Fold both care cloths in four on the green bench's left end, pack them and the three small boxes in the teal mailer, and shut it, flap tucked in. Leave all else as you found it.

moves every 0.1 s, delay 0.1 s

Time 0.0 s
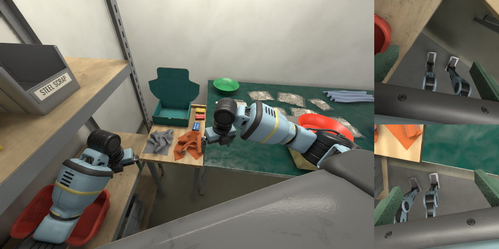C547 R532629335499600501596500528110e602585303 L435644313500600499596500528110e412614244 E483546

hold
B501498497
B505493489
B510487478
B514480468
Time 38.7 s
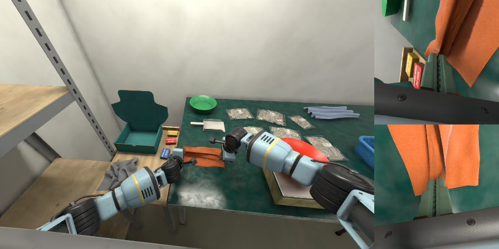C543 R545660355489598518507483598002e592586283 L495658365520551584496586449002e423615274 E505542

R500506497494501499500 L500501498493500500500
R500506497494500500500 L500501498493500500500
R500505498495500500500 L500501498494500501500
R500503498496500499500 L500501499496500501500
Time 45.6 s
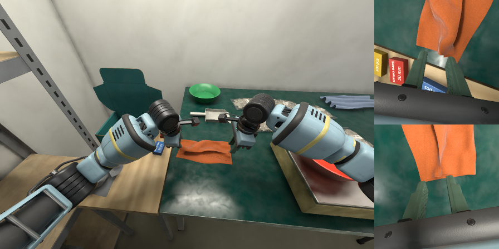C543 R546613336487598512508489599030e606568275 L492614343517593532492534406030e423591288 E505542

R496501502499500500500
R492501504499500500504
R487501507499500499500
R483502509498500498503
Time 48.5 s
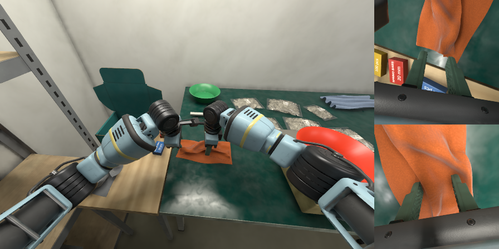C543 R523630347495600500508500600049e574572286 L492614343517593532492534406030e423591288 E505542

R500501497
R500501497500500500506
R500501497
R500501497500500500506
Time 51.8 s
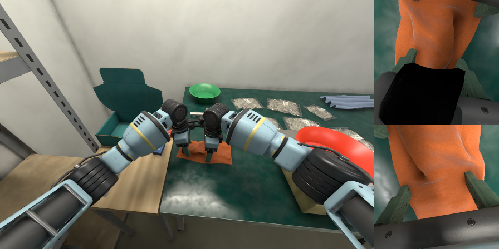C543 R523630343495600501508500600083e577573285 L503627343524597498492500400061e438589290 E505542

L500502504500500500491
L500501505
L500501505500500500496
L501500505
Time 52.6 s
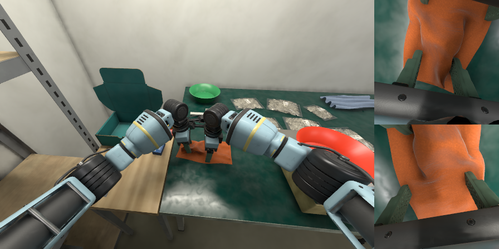C543 R523630343495600501508500600083e577573285 L503628347524597497492499400040e441587291 E505542

L501501505
hold
L500500501
hold
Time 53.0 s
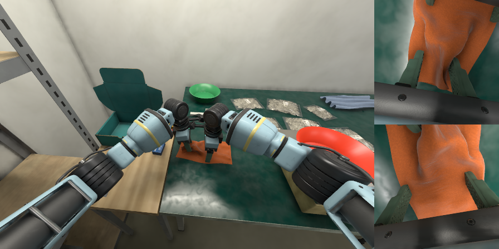C543 R523630343495600501508500600083e577573285 L503628349524597497492499400040e442586292 E505542

hold
R500498500
R500494500
R501489500
R502485500e505490503
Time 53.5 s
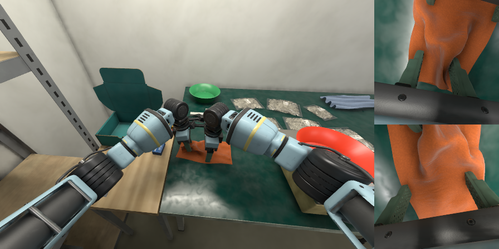C543 R523628343495600501508500600084e578572285 L503628349524597497492499400040e442586292 E505542

R503484500
R504486500500500500495
R505489500
R507491499500500501491
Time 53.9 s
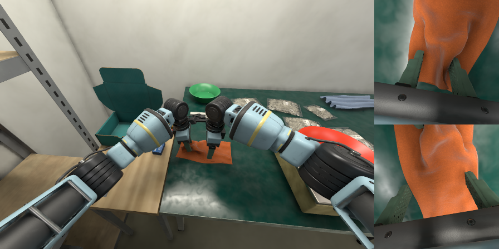C543 R525621343495600501508499600079e580568286 L503628349524597498492499400040e442586292 E505542

R510492499 L503500500501500503500
R513493500500500501496 L507500500501500506500
R515494500 L508500499500500508500
R518495499500500501495 L507501499500500508500
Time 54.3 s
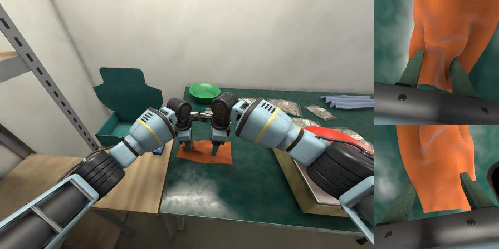C543 R529618342493600501508499600070e586568284 L505628349518598498492500400040e446583293 E505542

R519495499 L508501500501500507500
R521496499499500501497 L507501500501500507500
R521497499 L504501500
R519499499500500501500 L501504500
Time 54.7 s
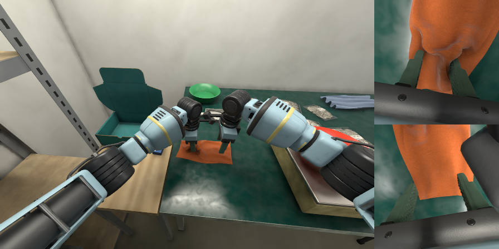C543 R538616342492600501508500600062e592567282 L508628348507600499491500400040e452580293 E505542

R514500499 L499505500
R510500499 L500505500
R505500500
R502500500 L500501500500500501500
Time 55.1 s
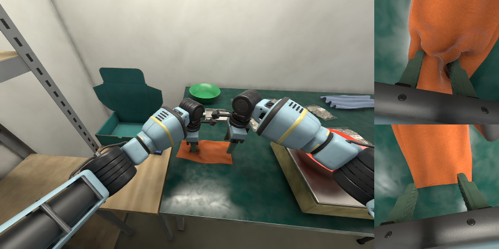C543 R544615342491600501508500600062e596567280 L508630349507600499492500400040e452581293 E505542

hold
hold
L500501500
L500502500500500500505
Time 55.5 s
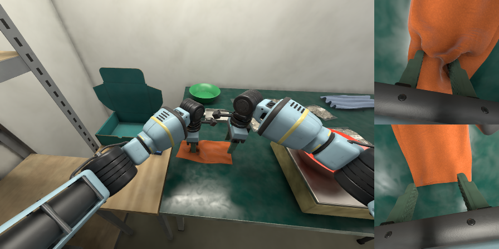C543 R544615342491600501508500600062e596567280 L508630349506600499492500400040e452580293 E505542

L499501499
L498501498500500500506
L497501497
L497500497500500500505
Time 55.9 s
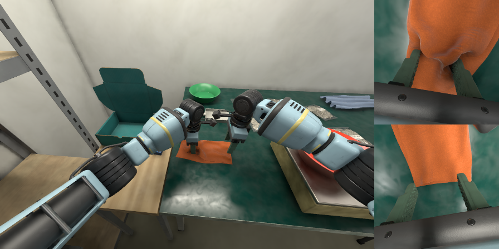C543 R544615342491600501508500600062e596567280 L507631348506600499492500400050e451581293 E505542

L498501498
L498501498500500500505
L497500498
L497501498500500500505
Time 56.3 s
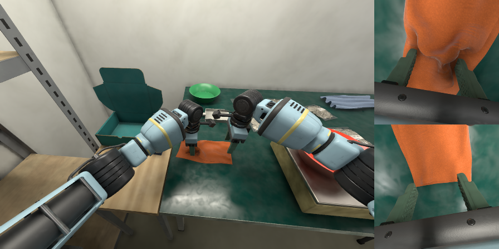C543 R544615342491600501508500600062e596567280 L507631347506600499492500400060e450582292 E505542

L498501498
L498501497500500500505
L497501497
L497501497500500500506
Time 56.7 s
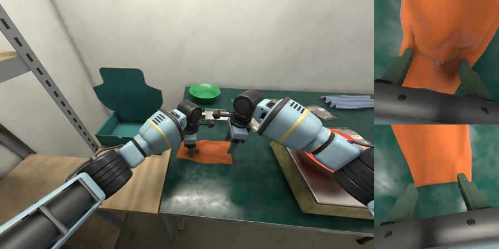C543 R544615342491600501508500600062e596567280 L505631346506600499492500400069e448584292 E505542

L498501498
L498501498500500500505
L497501498
L497501498
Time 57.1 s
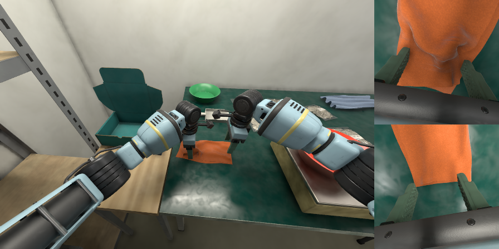C543 R544615342491600501508500600062e596567280 L504630345506600499492500400080e447584292 E505542

L498501498
hold
L500501500
hold
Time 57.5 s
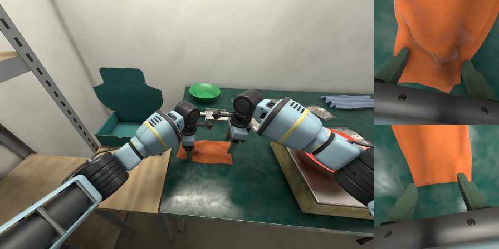C543 R544615342491600501508500600062e596567280 L504630344506600499492500400080e446585292 E505542

hold
L500496500
L500492500
L501489500
L500490500500500500495
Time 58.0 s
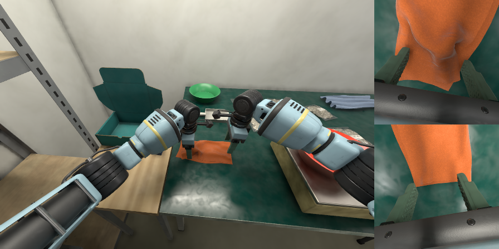C543 R544615342491600501508500600062e596567280 L504628344506600499492500400080e446584292 E505542

L498493501
L496498502500500500494
L495500502
L495500502500500499495
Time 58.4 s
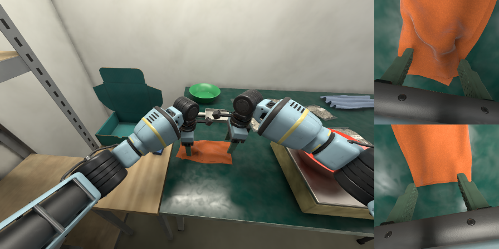C543 R544615342491600501508500600062e596567280 L502626345506600499492500400069e445584293 E505542

L495500501
L495501501
L497503501
L499506501
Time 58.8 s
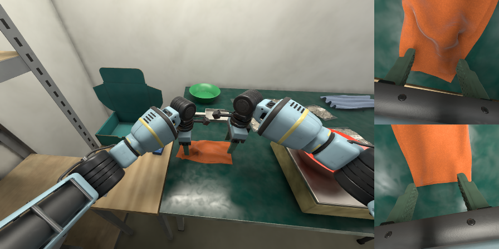C543 R544615342491600501508500600062e596567280 L500626345507600499492500400064e443584293 E505542

L500507500
L500507500
L500507500
L500507500
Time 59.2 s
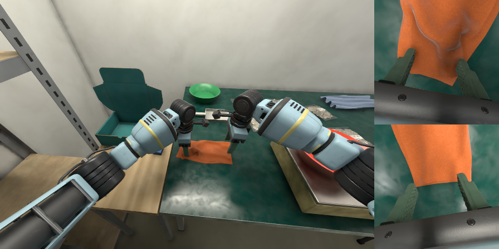C543 R544615342491600501508500600062e596567280 L500630346507600499492500400064e443585292 E505542

L499504500500503501500
L498502500500506501500
L498502501500507500500
L497502501500506501500
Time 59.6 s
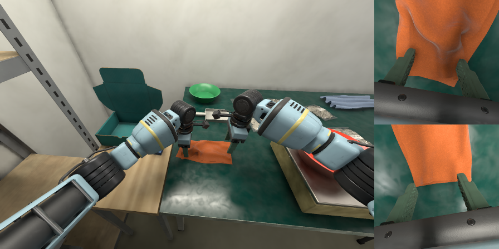C543 R544615342491600501508500600062e596567280 L500630346507600499486500401064e443585292 E505542

L496502501501506501500
L496502501501507501500
L496502501500507501500
L496502502500507500500
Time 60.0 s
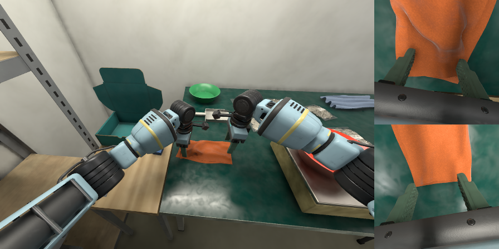C543 R544615342491600501508500600062e596567280 L499630346505600498475499403064e443584293 E505542

L497502502501507500500
L497502501501507501500
L497502501
hold
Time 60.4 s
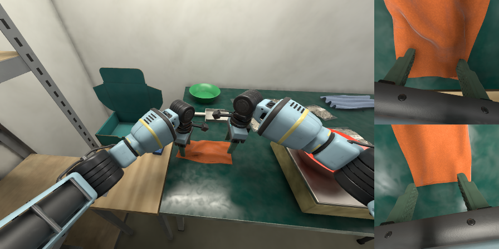C543 R544615342491600501508500600062e596567280 L498630346505600498467500406064e442584293 E505542

hold
hold
R500500500500502500497
R501500501500504500496
R501500501500506500500
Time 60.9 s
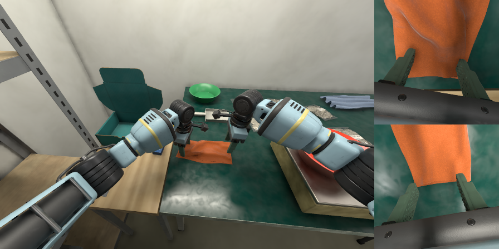C543 R544615342491600501510500599058e596567280 L498630346505600498467500406064e442584293 E505542

R501500501500508500497
R501501501500510501500
R501501501500512501497
R501501501500515501500e503499499
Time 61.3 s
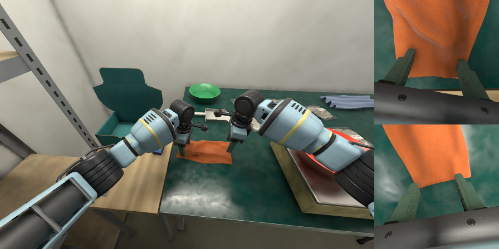C543 R545616342491600502524500597052e597568280 L498630346505600498467500406064e442584293 E505542

R500501501500516501496
R500502501500516501500
R501503501500517501497
R501503501500517500500
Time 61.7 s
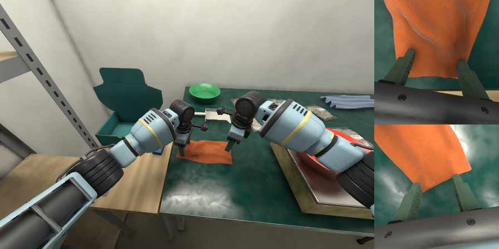C543 R545616342490599505547501588045e598569279 L498630346505600498467500406064e442584293 E505542

R501503501500516500497
R501503501500516501500
R501503501500517501497
R501503501500517501500
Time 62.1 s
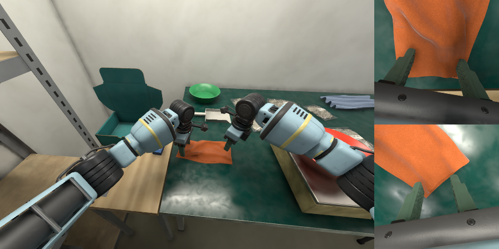C543 R546618343491599507570501571039e598571278 L498630346505600498467500406064e442584293 E505542

R500504500500516501496
R500504500501516501500
R500504501501517500497
R501504501500517501500
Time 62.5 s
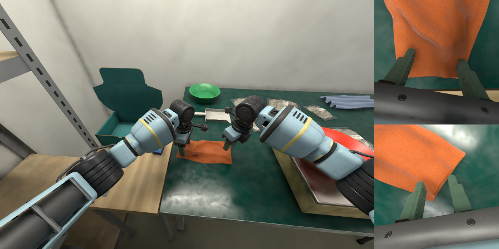C543 R546619343491599510584502554032e599573277 L498630346505600498467500406064e442584293 E505542

R500504500500517501500e501501499
R500505500500516500500
R499505501500516500500
R499507500500517500500
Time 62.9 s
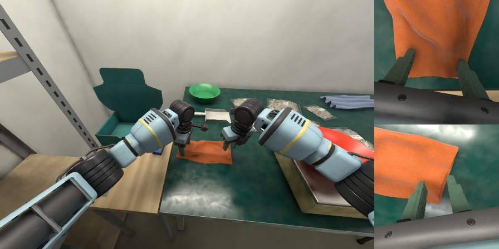C543 R546621343494599512596503527032e598574277 L498630346505600498467500406064e442584293 E505542

R500507500500517500500
R500508500500515500500
R500508500500513500500
R500507500500511500500
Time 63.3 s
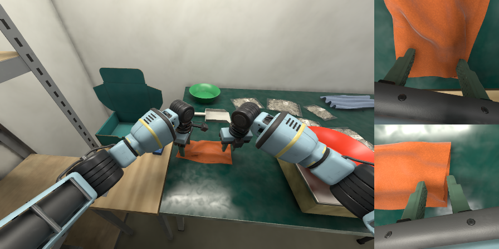C543 R546624343496599513600503506032e597576277 L498630346505600498467500406064e442584293 E505542

R499505501500509500500
R499504501500506500500
R500503500500504500500
hold
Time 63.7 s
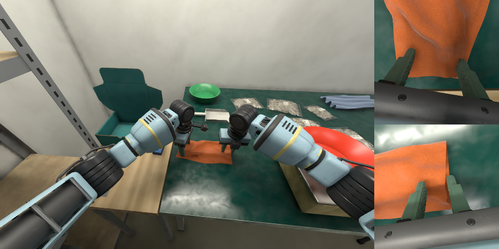C543 R546626343498599514600503493032e596578276 L498630346505600498467500406064e442584293 E505542

R500501500500501500500
hold
hold
R499502500
R498503500
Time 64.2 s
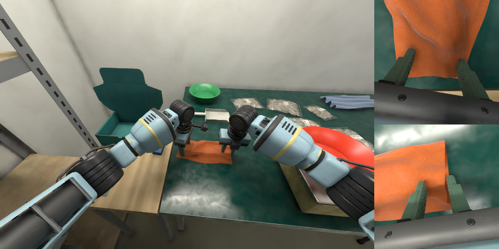C543 R546627343498599514600503492032e596578276 L498630346505600498467500406064e442584293 E505542

R498504500
R498503501
R499503501
R500504500
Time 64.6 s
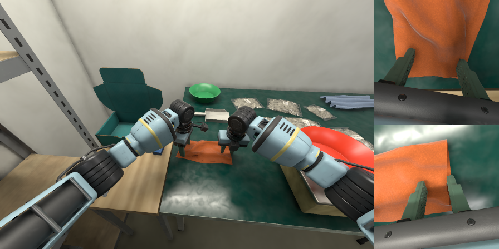C543 R545628343498599514600503492032e595579276 L498630346505600498467500406064e442584293 E505542

R500504500
R500503501
R500503500500500500497
L499502501500501500500
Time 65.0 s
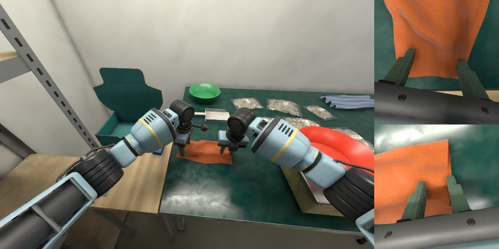C543 R545629343498599514600503492032e595580276 L498630346505600498467500406064e442584293 E505542

R500502501500500500490
hold
R499502500500500501509
hold
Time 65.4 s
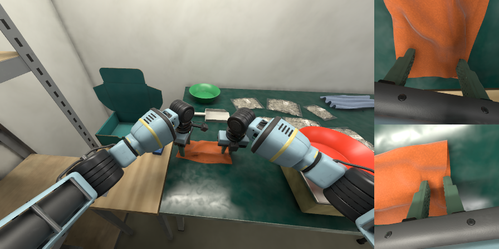C543 R545629343498599514600503492022e595579276 L498630346505600498466499406064e442584293 E505542

R500503500500500500500
hold
hold
R500503500500500500494
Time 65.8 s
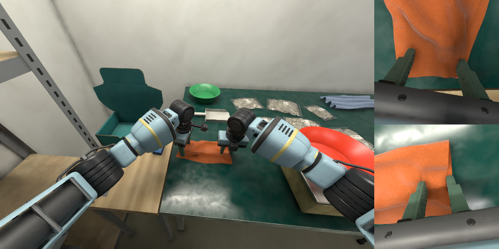C543 R545629343498599514600503492031e595580276 L498630346505600498466499406064e442584293 E505542

R499503500500500500490
R497502500
R496502500500500501495
R496502500
